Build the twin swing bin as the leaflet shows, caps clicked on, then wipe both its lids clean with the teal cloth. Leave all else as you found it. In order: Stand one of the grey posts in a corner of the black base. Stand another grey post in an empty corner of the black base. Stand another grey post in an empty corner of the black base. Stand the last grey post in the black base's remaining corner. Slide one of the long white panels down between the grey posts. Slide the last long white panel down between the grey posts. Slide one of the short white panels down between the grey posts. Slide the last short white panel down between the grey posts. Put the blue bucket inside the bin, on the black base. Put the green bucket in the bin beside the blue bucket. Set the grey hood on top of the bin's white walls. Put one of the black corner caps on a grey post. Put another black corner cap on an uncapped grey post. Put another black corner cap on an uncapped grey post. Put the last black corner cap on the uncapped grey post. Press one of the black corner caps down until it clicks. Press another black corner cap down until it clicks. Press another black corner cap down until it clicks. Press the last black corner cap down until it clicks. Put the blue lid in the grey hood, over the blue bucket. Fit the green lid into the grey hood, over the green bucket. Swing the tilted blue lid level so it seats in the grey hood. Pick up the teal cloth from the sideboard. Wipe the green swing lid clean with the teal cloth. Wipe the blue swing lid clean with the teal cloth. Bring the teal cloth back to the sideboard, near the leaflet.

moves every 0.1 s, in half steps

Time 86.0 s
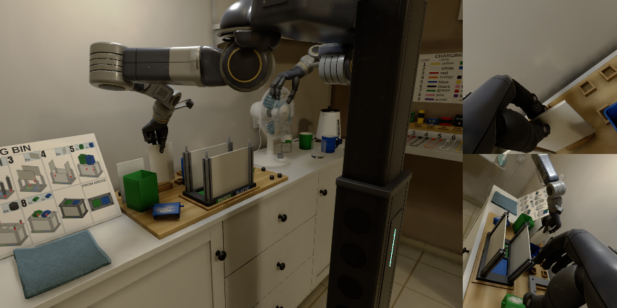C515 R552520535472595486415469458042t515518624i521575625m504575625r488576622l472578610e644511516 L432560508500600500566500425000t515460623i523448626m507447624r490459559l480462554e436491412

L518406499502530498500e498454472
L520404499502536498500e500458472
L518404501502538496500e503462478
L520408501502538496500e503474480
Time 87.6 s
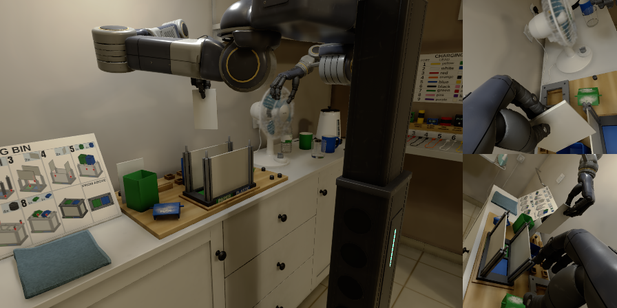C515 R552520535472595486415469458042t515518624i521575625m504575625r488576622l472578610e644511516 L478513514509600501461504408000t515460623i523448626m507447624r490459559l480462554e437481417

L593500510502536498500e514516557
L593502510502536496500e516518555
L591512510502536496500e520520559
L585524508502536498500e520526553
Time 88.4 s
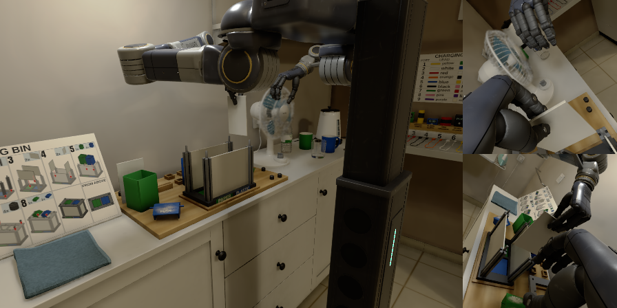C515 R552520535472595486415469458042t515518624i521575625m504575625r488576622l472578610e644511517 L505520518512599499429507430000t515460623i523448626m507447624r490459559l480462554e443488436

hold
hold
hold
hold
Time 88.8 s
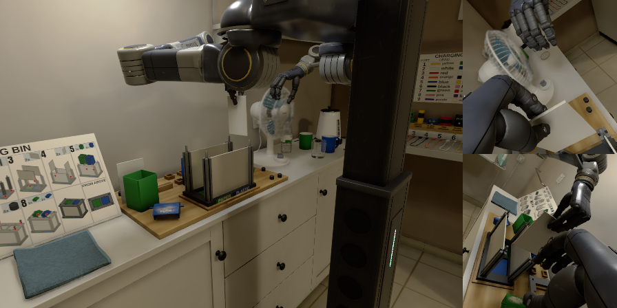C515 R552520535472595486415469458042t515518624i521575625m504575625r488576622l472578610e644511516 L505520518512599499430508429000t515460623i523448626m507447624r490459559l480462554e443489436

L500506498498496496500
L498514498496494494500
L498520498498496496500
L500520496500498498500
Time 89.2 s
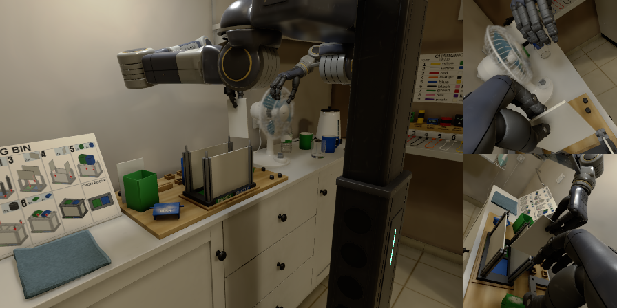C515 R552520535472595486415469458042t515518624i521575625m504575625r488576622l472578610e644511516 L505524519515599497432508427000t515460623i523448626m507447624r490459559l480462554e443491435

L502518496
L500516496
L500514498
L500510498
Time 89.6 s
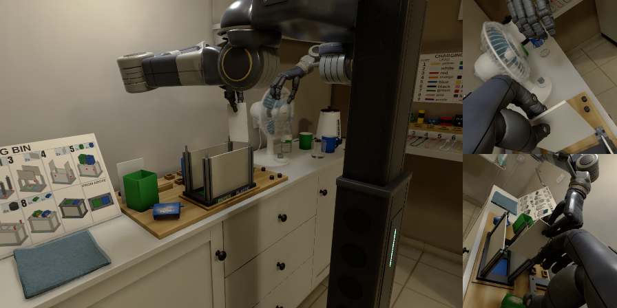C515 R552520535472595486415469458042t515518624i521575625m504575625r488576622l472578610e644511516 L505527519515599497432508427000t515460623i523448626m507447624r490459559l480462554e443493435

L500508496
L500508496
L498506498
L496506500e500500500
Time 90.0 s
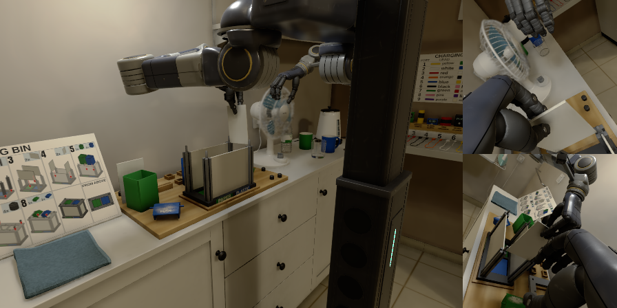C515 R552520535472595486415469458042t515518624i521575625m504575625r488576622l472578610e644511516 L505529519515599497432508427000t515460623i523448626m507447624r490459559l480462554e443495435

L498508500e500502500
L500508498e500504500
L500508498e500504500
L500506496
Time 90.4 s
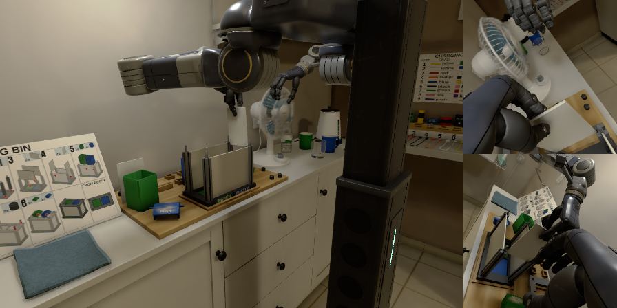C515 R552520535472595486415469458042t515518624i521575625m504575625r488576622l472578610e644511516 L505531519515599497432508427000t515460623i523448626m507447624r490459559l480462554e443495435

L503510492504500504500
L509516487506500506500
L513520483509500507500
L511520485509500507500
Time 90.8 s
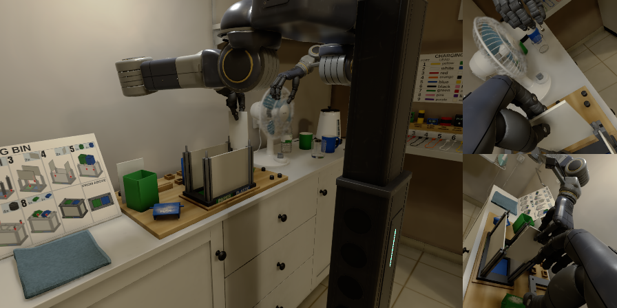C515 R552520535472595486415469458042t515518624i521575625m504575625r488576622l472578610e644511517 L507535517510599502432509428000t515460623i523448626m507447624r490459559l480462554e442496433

L507512489
hold
hold
hold
L498516498
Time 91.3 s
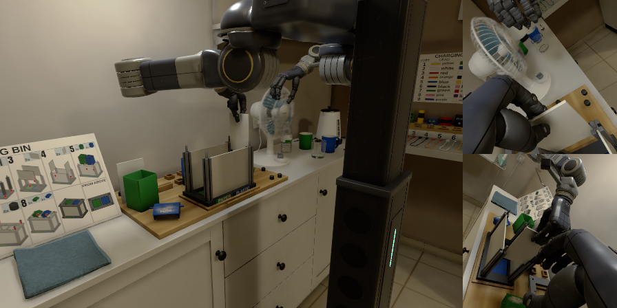C515 R552520535472595486415469458042t515518624i521575625m504575625r488576622l472578610e644511517 L507536517509599503432509428000t515460623i523448626m507447624r490459559l480462554e442496432

L498536498e500512498
L500558496e502526498
L500574496e504542496
L500586498e506548496
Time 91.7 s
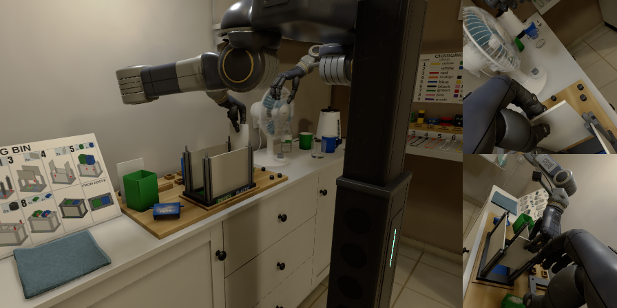C515 R552520535472595486415469458042t515518624i521575625m504575625r488576622l472578610e644511517 L507546517510599503432509428000t515460623i523448626m507447624r490459559l480462554e442502432

L500584498e508544497
L500568496
L500550496
L500532496
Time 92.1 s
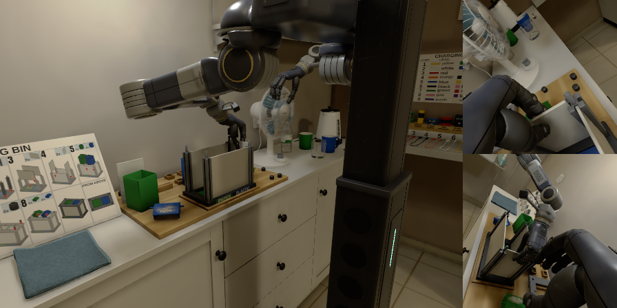C515 R552520535472595486415469458042t515518624i521575625m504575625r488576622l472578610e644511516 L507564517510599503431509428000t515460623i523448626m507447624r490459559l480462554e444511431

L500518496
L500508498
L500502498500500502500
hold
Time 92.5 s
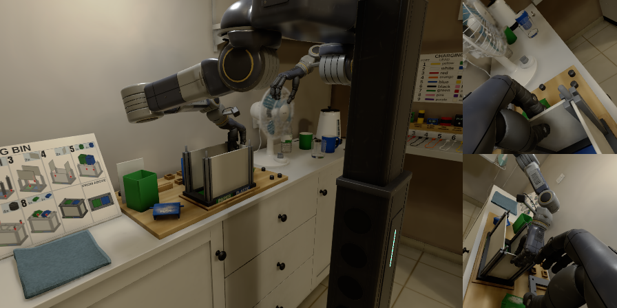C515 R552520535472595486415469458042t515518624i521575625m504575625r488576622l472578610e644511516 L507567517509600503432509428000t514460623i523448626m507447624r490459559l480462554e444512431

hold
hold
Lt504471486i496516493m498514492l499500500
Lt501490497i499506498m499505498l499500500
Lt500501500i500499500m500499500l501500500
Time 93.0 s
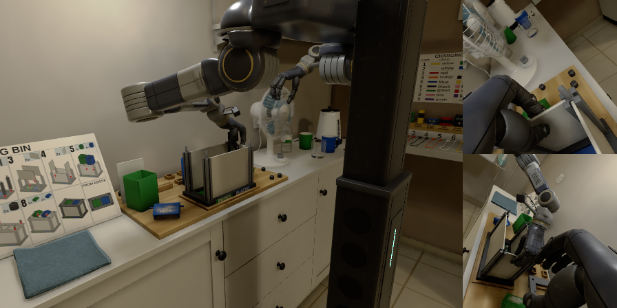C515 R552520535472595486415469458042t515518624i521575625m504575625r488576622l472578610e644511516 L507567517509600503431508428000t514461624i522448626m508447625r490459559l479462554e444512431

Lt500502500i501498500m500498500l501500500
L500500496t500503500i500497500m500497500
Lt500503500i500496500m500496500
Lt501510500i500488500m499490500r500500502l500499503
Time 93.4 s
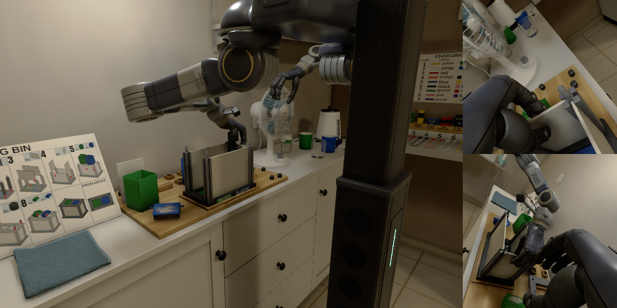C515 R552520535472595486415469458042t515518624i521575625m504575625r488576622l472578610e644511516 L507567517509600503431508428005t514464624i523444626m507444625r490459559l479462554e444512431

Lt501508500i501490499r500500504
Ll500500502
Lr500499503l500500502
Lr500500502
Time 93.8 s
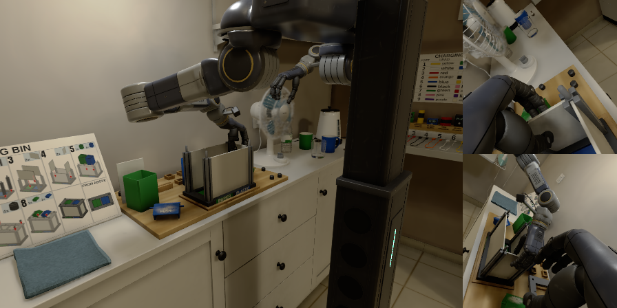C515 R552520535472595486415469458042t515518624i521575625m504575625r488576622l472578610e644511516 L507567517509600503431508428022t515472624i524435625m506435625r490458563l479462557e444512431

Lr500500502
L500496498l500499501
L500478498r500501501
L498454496500498500500r500501501l500499501
L483430491500492500500e485458491
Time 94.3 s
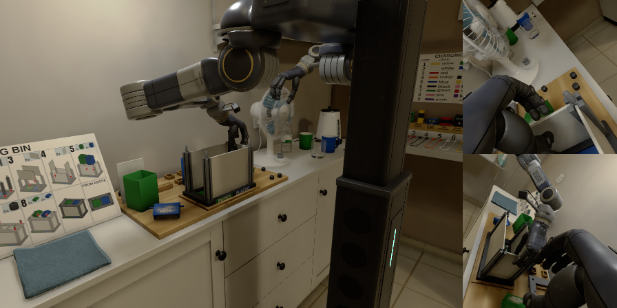C515 R552520535472595486415469458042t515518624i521575625m504575625r488576622l472578610e644511516 L507562517509600503432508427022t515472624i524434625m506435625r490459565l479461559e443510431

L465416486500484500500r500500501e478444477
L445422480498472500500e475442462
L430432475498466500500
L424436473498464500500
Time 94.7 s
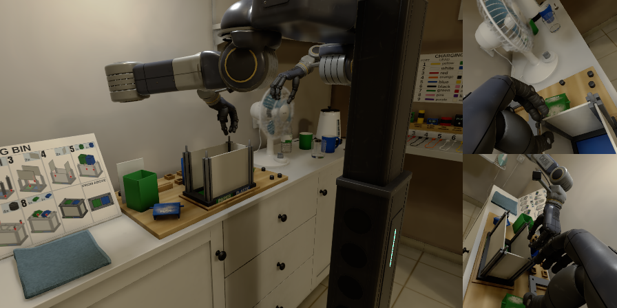C515 R552520535472595486415469458042t515518624i521575625m504575625r488576622l472578610e644511516 L495545513508600504447508416022t515472624i524434625m506435625r490459566l479461559e438498422

L424438473498462502500
L422446471496462502500e488454445
L420452471496464500500e492454444
L416462471498464500500
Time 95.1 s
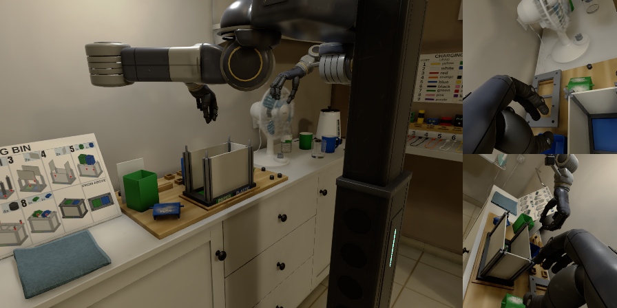C515 R552520535472595486415469458042t515518624i521575625m504575625r488576622l472578610e644511516 L478533508506600504473505404022t515472624i524434625m506435625r490459566l479461559e435488409

L414470472498462502500
L410480470496462502500
L408490468496464502500e503478454
L408502468498462500500e503486454
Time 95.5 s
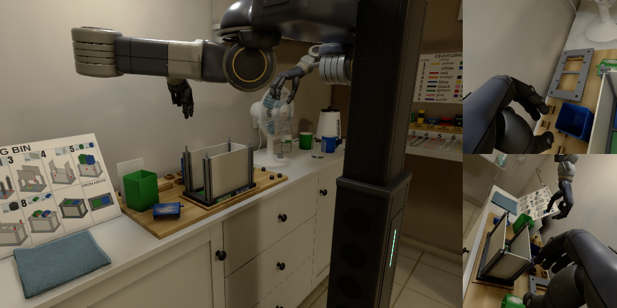C515 R552520535472595486415469458042t515518624i521575625m504575625r488576622l472578610e644511516 L461529502504600503498503400022t515472624i524434625m506435625r490459566l479461559e435483398

L410510470498462502500e503492462
L412522470498464502500e504496470
L414532472498464502500e504498476
L418542473498462502500
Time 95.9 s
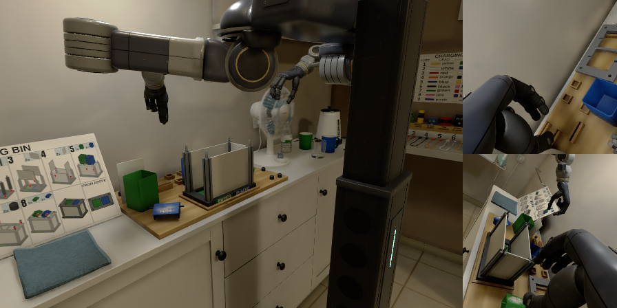C515 R552520535472595486415469458042t515518624i521575625m504575625r488576622l472578610e644511517 L438534495502600503529502404022t515472624i524434625m506435625r490459566l479461559e436482390

L422550473498462502500
L426556473498462502500
L426562475496462502500
L426562475496464502500e497522508
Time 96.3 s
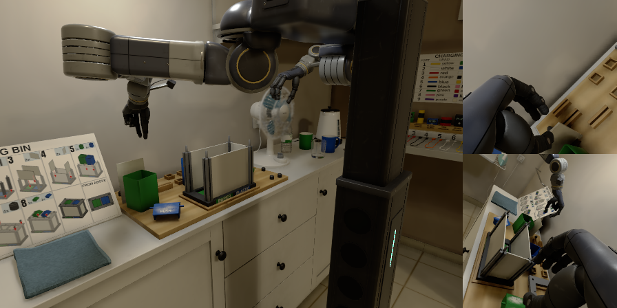C515 R552520535472595486415469458042t515518624i521575625m504575625r488576622l472578610e644511517 L421546490501600501555500417022t515472624i524434625m506435625r490459566l479461559e436486388

L432560476498466502500e497522510
L453552483500476502500e498520506
L475540490500486502500
L490518495
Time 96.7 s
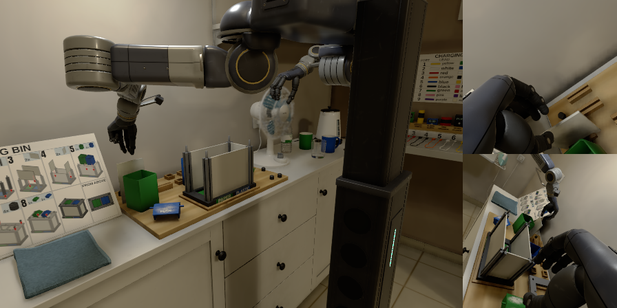C515 R552520535472595486415469458042t515518624i521575625m504575625r488576622l472578610e644511517 L411557486501600500569500428022t515472624i524434625m506435625r490459566l479461559e436491389

hold
L502500498500500500500
hold
L502502498
L502512500
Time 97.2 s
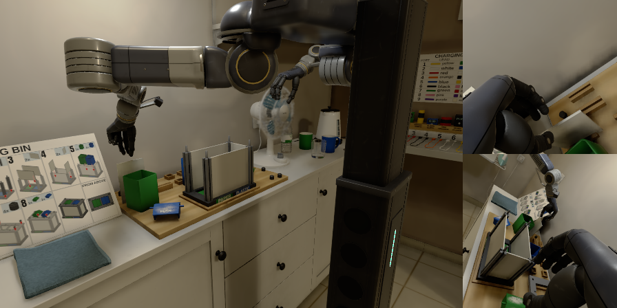C515 R552520535472595486415469458042t515518624i521575625m504575625r488576622l472578610e644511517 L410558486500600500570500429022t515472624i524434625m506435625r490459566l479461559e436491389

L502528500
L504542500
L504550500
L502544498e501522508
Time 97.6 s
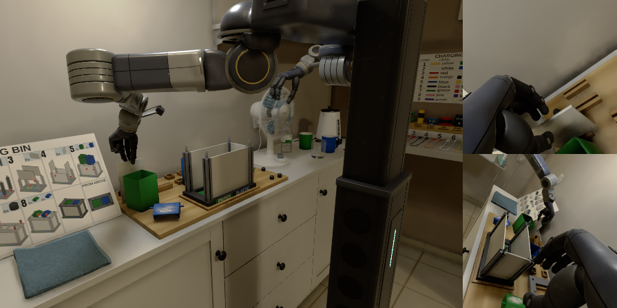C515 R552520535472595486415469458042t515518624i521575625m504575625r488576622l472578610e644511517 L410567486500600500570500429022t515472624i524434625m506435625r490459566l479461559e436497390

L502532498
L502516498
hold
hold
Lt500497500i500503500m500503500
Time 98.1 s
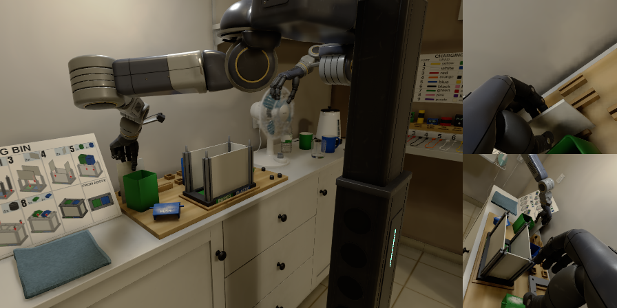C515 R552520535472595486415469458042t515518624i521575625m504575625r488576622l472578610e644511516 L410572486500600500570500429022t515472624i524434625m506435625r490459566l479461559e436499391

Lt500496500i500504500m500504500
Lm500504500
Lt500497500i500504500m500504500
Lt500497500i500504500m500504500
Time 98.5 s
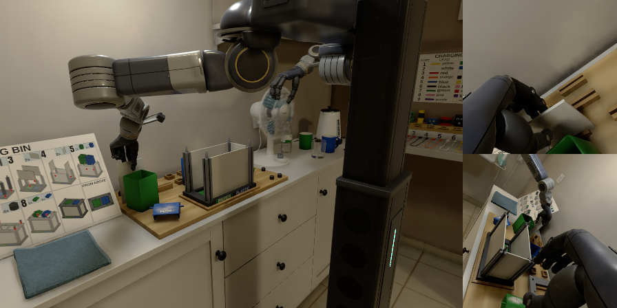C515 R552520535472595486415469458042t515518624i521575625m504575625r488576622l472578610e644511517 L410572486500600500570500429013t515468624i524439625m506440625r490459566l479461559e436499391

Lt500497500i500504500m500504500
Lt500497500i500504500m500504500
Lt500497500i500504500m500504500
Lt500497500i500504500m500504500
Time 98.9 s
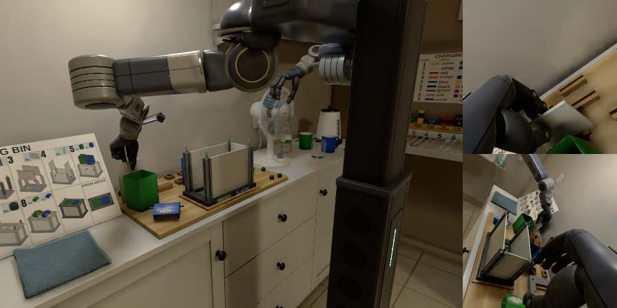C515 R552520535472595486415469458042t515518624i521575625m504575625r488576622l472578610e644511517 L410572486500600500570500429006t515465624i524444625m506444625r490459566l479461559e436499391

Lt500497500i500504500m500505500
Lt500496500i500504500m500504500
Lt500494498i499502499m500503498
Lt502479492i498509496m499509495r500500498l500500498
